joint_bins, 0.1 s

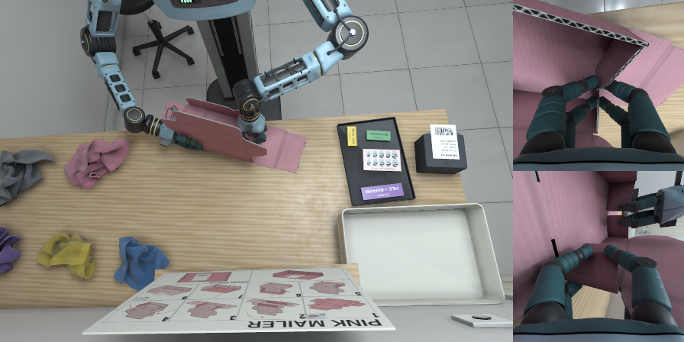R joints 5 40 -28 100 102 -48 -75, 443 -81 848, 26 89 -37, 14 35 93, 14, tips 18 -15 131, 19 15 131, -19 14 131, -19 -15 131. L joints 65 39 -86 109 58 -81 -25, 445 108 849, 18 -1 -98, 11 99 1, 0, tips 17 6 129, 19 -6 126, -19 -7 131, -19 5 129. Torso joints 712. Base. Camera 829 186 1793, -27 -7 -96, 3 100 -9

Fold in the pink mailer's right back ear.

127 129 129 129 129 128 128 39 128 128 128 128 128 128 128 128 128 128 128 128 128 128 128 128 128 128 128 0 128 128 128 128 128 128 128 128 128 128 128 128 128 128 128 128
